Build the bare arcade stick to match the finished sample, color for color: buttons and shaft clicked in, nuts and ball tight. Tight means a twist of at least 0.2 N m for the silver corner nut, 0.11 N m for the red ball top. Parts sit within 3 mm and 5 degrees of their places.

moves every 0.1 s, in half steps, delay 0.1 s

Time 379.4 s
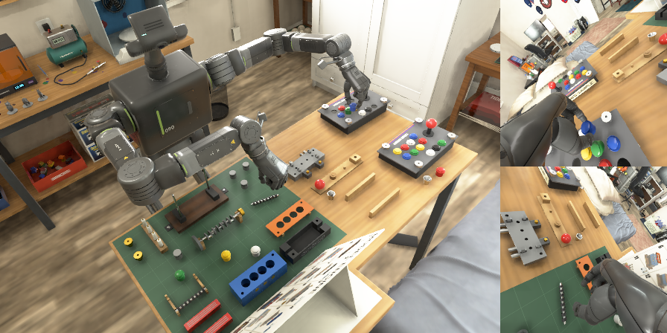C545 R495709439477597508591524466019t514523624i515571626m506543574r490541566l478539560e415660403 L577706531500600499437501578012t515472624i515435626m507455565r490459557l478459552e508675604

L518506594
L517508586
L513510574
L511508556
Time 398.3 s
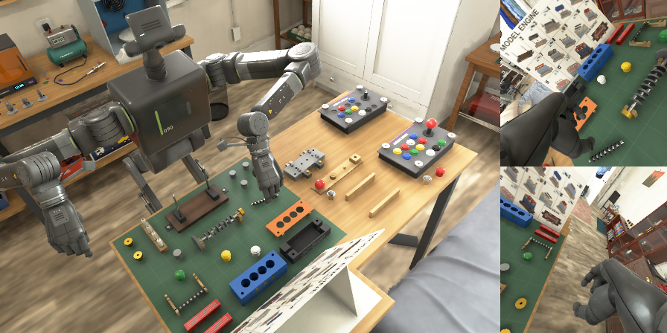C545 R377685374500600501543501410019t514523624i515571626m506543574r490541566l478539560e301666424 L488711428498600508468492595022t515479624i515427626m506457574r490460566l479461560e530650513

R481498492 L434504412496524499500e454508414
R493498500498504499500 L434504412496524499500e449506418
L434504412494524501500e448512424
L436506416493524500500e445522427
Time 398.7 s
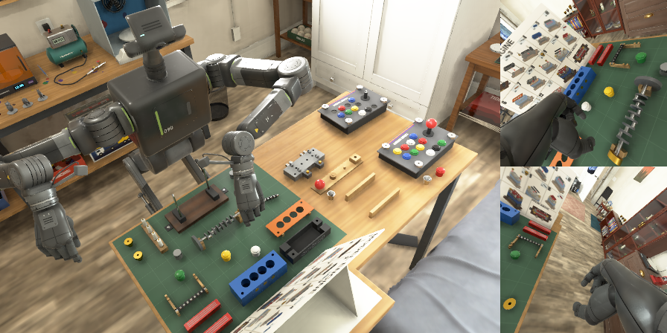C545 R373685371500600500538500407019t514523624i515571626m506543574r490541566l478539560e299667428 L474712409500600506485494599022t515479624i515427626m506457574r490460566l479461560e520651495

L439506418493524500500e444522433
L446506430493522500500
L459504446493524500500
L473504465496522499500
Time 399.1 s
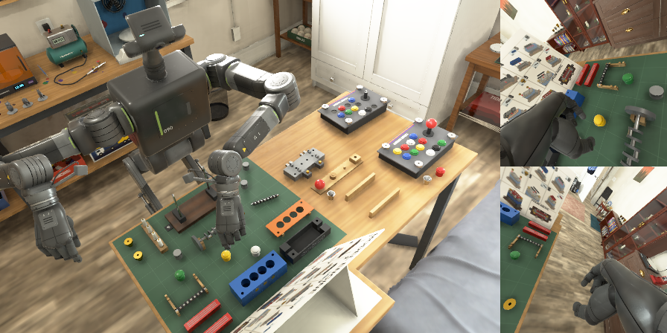C545 R373685371500600500538500407019t514523624i515571626m506543574r490541566l478539560e299667428 L462714393500600502502498600022t515479624i515427626m506457574r490460566l479461560e509655482

L490502483497514501500
L496498495
hold
hold
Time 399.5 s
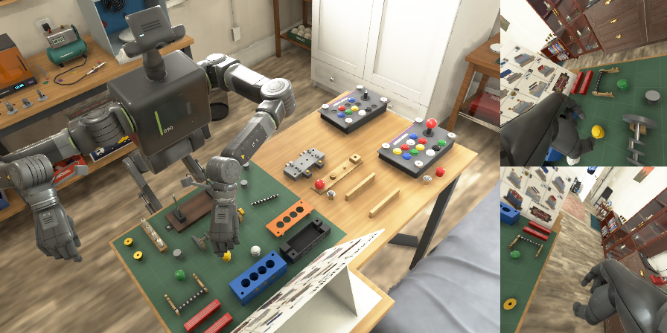C545 R373685372500600500538500407019t514523624i515571626m506543574r490541566l478539560e299667427 L459715389500600501511499599022t515479624i515427626m506457574r490460566l479461560e506658479

hold
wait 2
R504496505 L504500505
hold
hold
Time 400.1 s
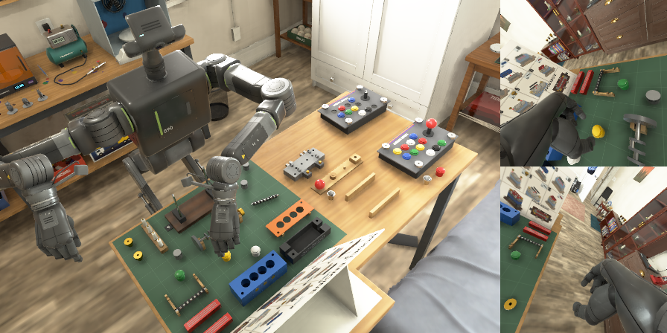C545 R374685372500600500538500407019t514523624i515571626m506543574r490541566l478539560e299667427 L460715389500600501510499599022t515479624i515427626m506457574r490460566l479461560e506658479

R501498503
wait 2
L498508503
L498520503498500499500
L498534503
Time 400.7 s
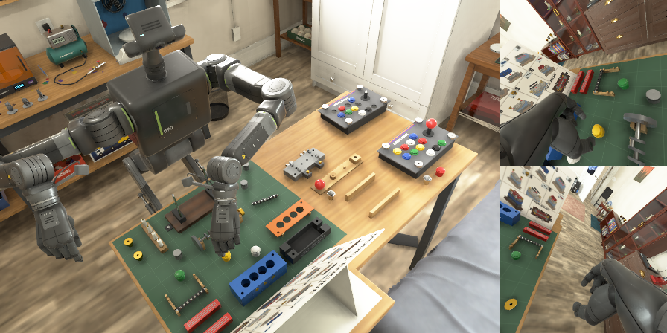C545 R374685372500600500538500407019t514523624i515571626m506543574r490541566l478539560e299667427 L459716389500600501510499599022t515479624i515427626m506457574r490460566l479461560e507659479

L498538503497500501500
L498538503e498516496
L501530503
L502516501
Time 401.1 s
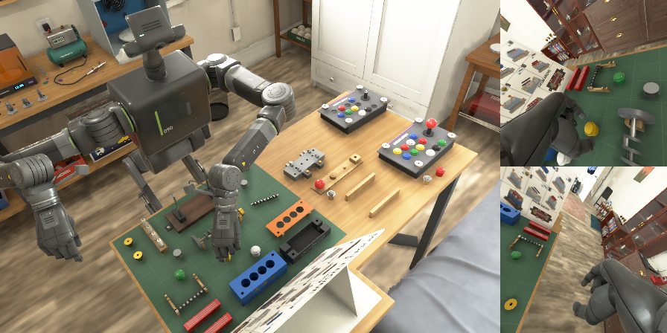C545 R374685372500600500538500407019t514523624i515571626m506543574r490541566l478539560e299667427 L459724390500600500510500599022t515479624i515427626m506457574r490460566l479461560e507663479

L501510503
hold
hold
hold
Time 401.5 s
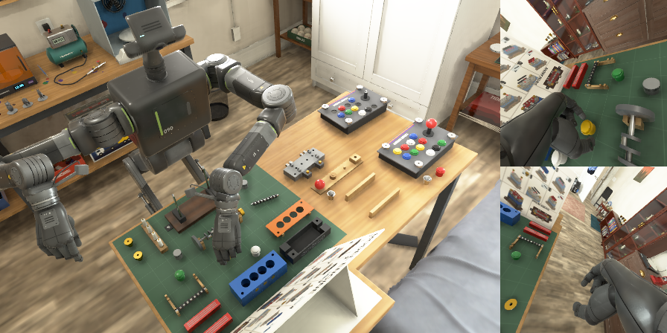C545 R374685372500600500538500407019t514523624i515571626m506543574r490541566l478539560e299667427 L459726389500600500510500599022t515479624i515427626m506457574r490460566l479461560e506664478

Lt501498500i500503500
Lt501496500i500505500
Li500506500
Lt500496500i500506500
Lt500496500i500506500
Lt500496500i500506500
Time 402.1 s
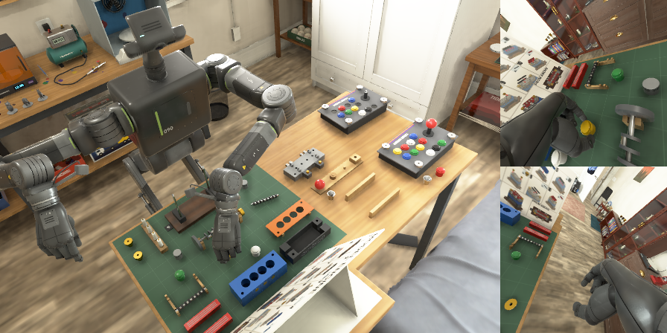C545 R374685372500600500538500407019t514523624i515571626m506543574r490541566l478539560e299667427 L459726389500600500510500599015t515475624i515433626m506457574r490460566l479461560e506664478

Lt500498500i500503499
Lt500494498i501507497m500500498r500499498l500500498
L501496503t500493498m500500497r500500497
L502484504t500491498i501508498m500500497r500500497l501500497
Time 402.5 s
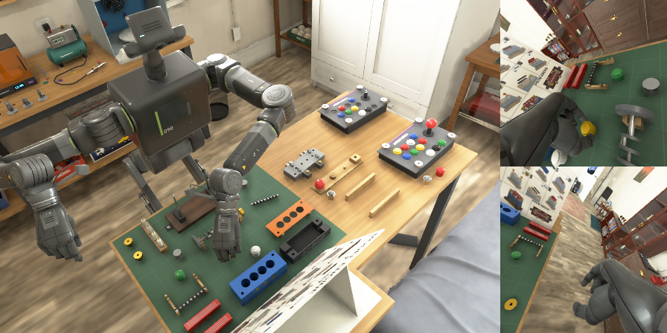C545 R374685372500600500538500407019t514523624i515571626m506543574r490541566l478539560e299667427 L459726389500600500510500599013t515474624i515436625m506457573r490460565l479461559e506664478

L506468509m500500497r500500497
L519456530m500500497r500500497l501500497
L531452550m500500497r500500497
L545454566e551466556
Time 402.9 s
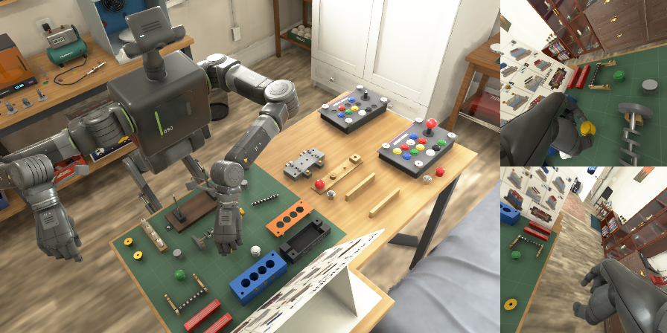C545 R374685372500600500538500407019t514523624i515571626m506543574r490541566l478539560e299667427 L461720393500600499510501599012t515474624i515436625m507456569r490460561l479461555e509661481

Re501504498 L551460575m500500497r500499498l500499498e555468566
L553468579e552476569
L553474582e552484576
L553476582t501492498m500499498r499499499l500499499e549488581
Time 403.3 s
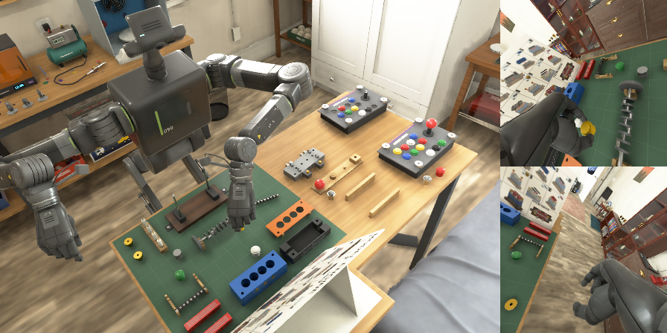C545 R374685372500600500538500407019t514523624i515571626m506543574r490541566l478539560e300668427 L472713408500600499510501599012t515474624i515436625m507456566r491459559l479460553e520655494

L553478582e542488581
L555480583e538490586
L556482586e533492590
L554484585
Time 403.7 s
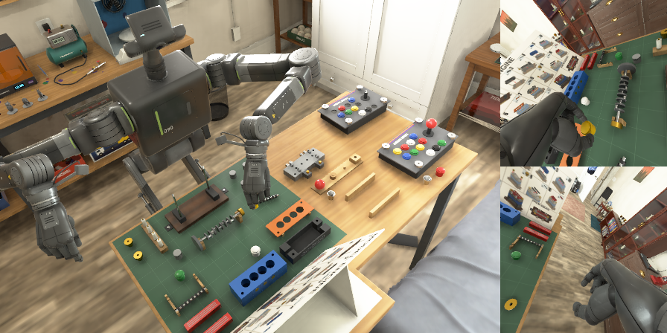C545 R374685372500600500538500407019t514523624i515571626m506543574r490541566l478539560e300668427 L483709424500600499510501599013t515473624i515436625m507455564r490459558l479459553e530653512

L555484583
L557484584
L557486584
L555488583
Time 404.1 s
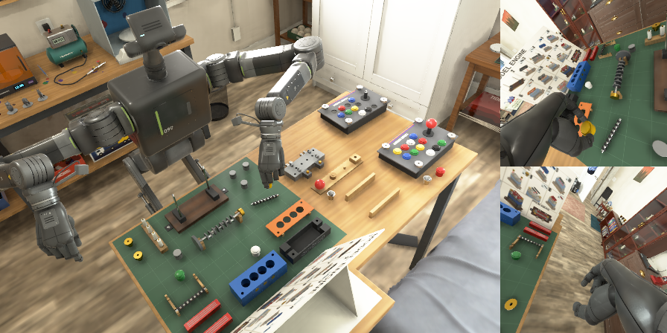C545 R374685372500600500538500407019t514523624i515571626m506543574r490541566l478539560e300668427 L494706441500600499510501599013t515473624i515436625m507455564r490459558l478459553e535654532

L555490583e498506603
L557490584
L555490583
L555492583
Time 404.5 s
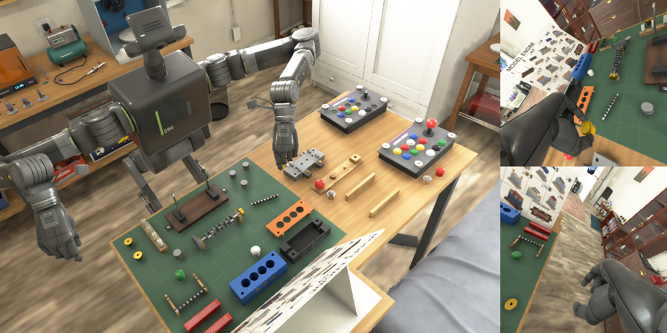C545 R374685372500600500538500407019t514523624i515571626m506543574r490541566l478539560e300668427 L506704458500600499510501599013t515473624i515436625m507455564r490459558l478459553e535656554

L556492581
L556494581
L556494581
L557496584
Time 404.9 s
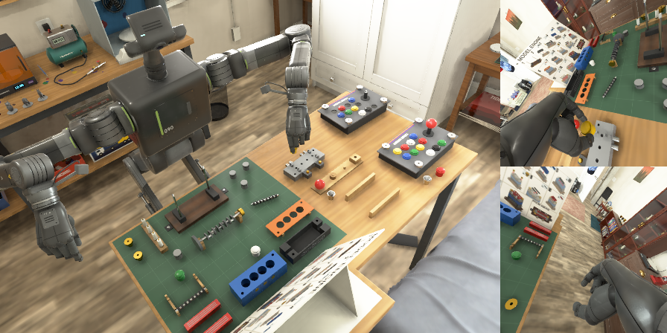C545 R374685372501600500538500407019t514523624i515571626m506543574r490541566l478539560e300668427 L517703474500600499510501599013t515473624i515436625m507455564r490459558l478459553e530661574

L558496582
L558498582
L558500582
L558500582
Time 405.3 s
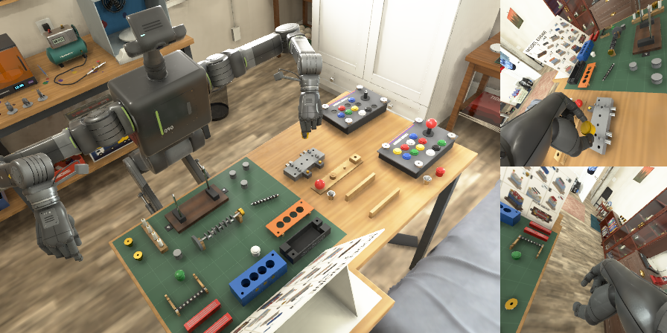C545 R374685372500600500538500407019t514523624i515571626m506543574r490541566l478539560e300668427 L528702491500600499510501599013t515473624i515436625m507455564r490459558l478459553e522665589

L556502581
L556502581e465518541
L556504581e468518534
L556506581e471516529
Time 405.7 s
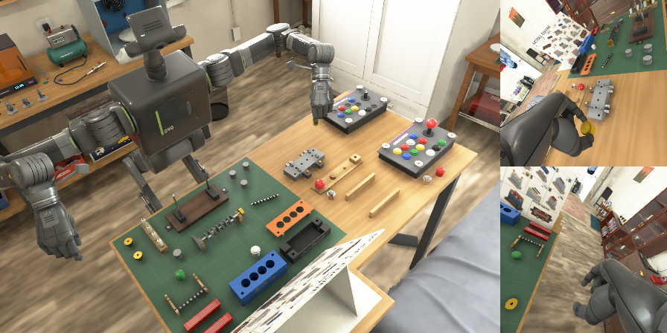C545 R374685372500600500538500407019t514523624i515571626m506543574r490541566l478539560e300668427 L540703508500600499510501599013t515473624i515436625m507455564r490459558l478459553e513669600

L556508581e474512524
L554512580e479510520
L554514577e483510515
L554518577e487508513
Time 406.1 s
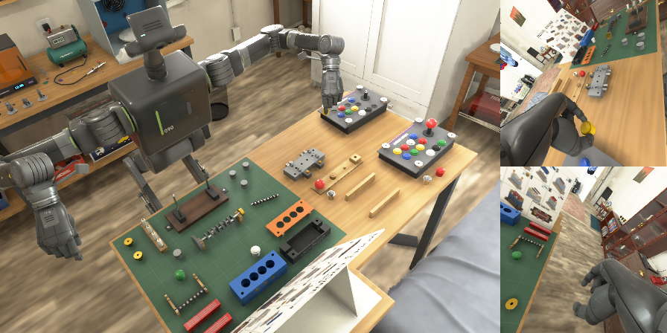C545 R374685372500600500538500407019t514523624i515571626m506543574r490541566l478539560e300668427 L551705525500600499511501599013t515473624i515436625m507455564r490459558l478459553e508672605

L550522570e492504509
L538522555e493502507
L526518537e498502503
L512510518e499502502
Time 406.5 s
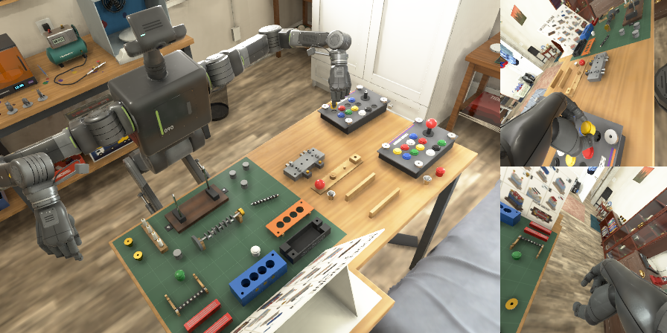C545 R374685372500600500538500407019t514523624i515571626m506543574r490541566l478539560e300668427 L560709538500600499511501599013t515473624i515436625m507455564r490459558l478459553e505673607

Le500500500
hold
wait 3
L502500494
hold
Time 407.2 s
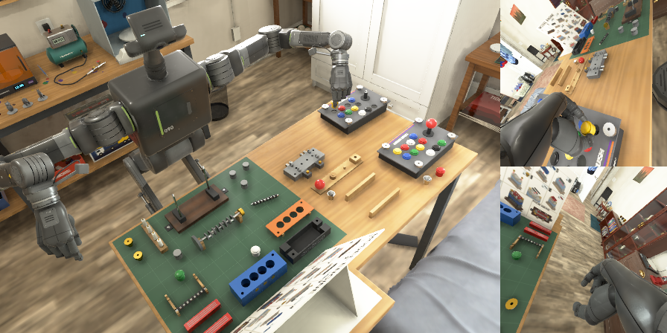C545 R374685372500600500538500407019t514523624i515571626m506543574r490541566l478539560e300668427 L561710540500600499511501599013t515473624i515436625m507455564r490459558l478459553e505673607

hold
L499498497
hold
hold
L499510497500498500500
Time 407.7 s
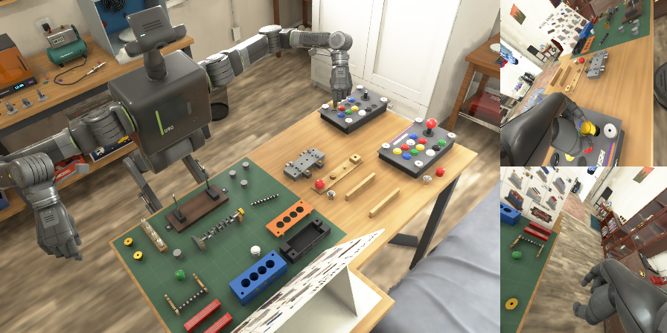C545 R374685372500600500538500407019t514523624i515571626m506543574r490541566l478539560e300668427 L561710539500600499510501599013t515473624i515436625m507455564r490459558l478459553e505673606

L498520496
L497522498
L499518497
L501514498
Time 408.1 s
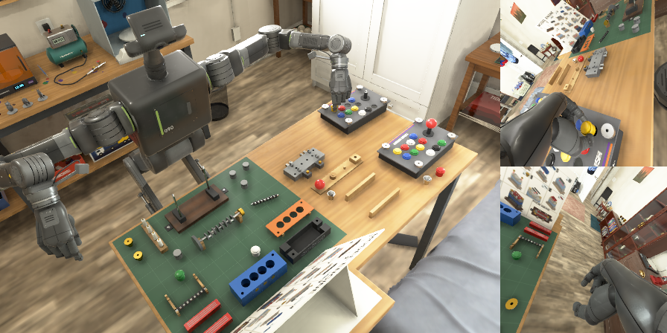C545 R374685372500600500538500407019t514523624i515571626m506543574r490541566l478539560e300668427 L561714539500600499510501600013t515473624i515436625m507455564r490459558l478459553e505673607

L501512498
L500510500
L500510500
hold
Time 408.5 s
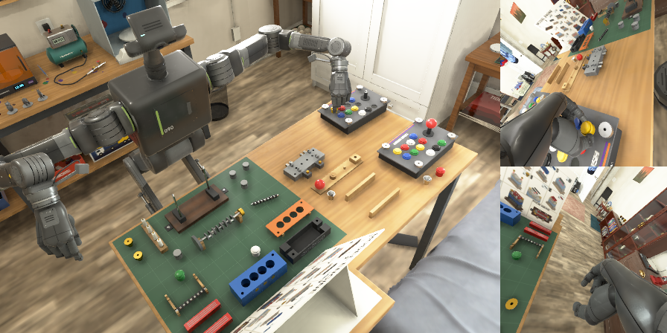C545 R374685372500600500538500407019t514523624i515571626m506543574r490541566l478539560e300668427 L561716539500600499510501600013t515473624i515436625m507455564r490459558l478459553e505673607

hold
L501500498503500499500
Lt502492499r500499499
hold
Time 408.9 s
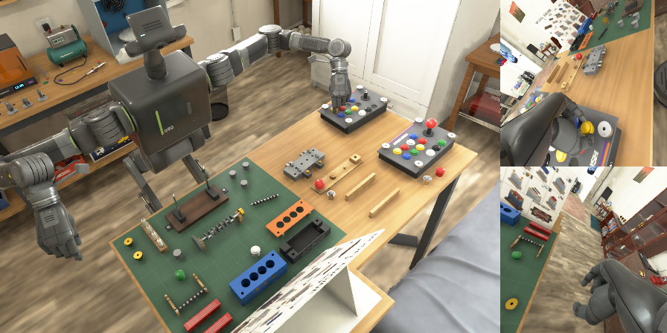C545 R374685372500600500538500407019t514523624i515571626m506543574r490541566l478539560e300668427 L561717539500600500510500600013t515473624i515436625m507455564r490459558l478459553e505673607

Lt501496499i501504499
Lt499500500i500499500r500501501
Lt499501500
Lt499502500i500499500
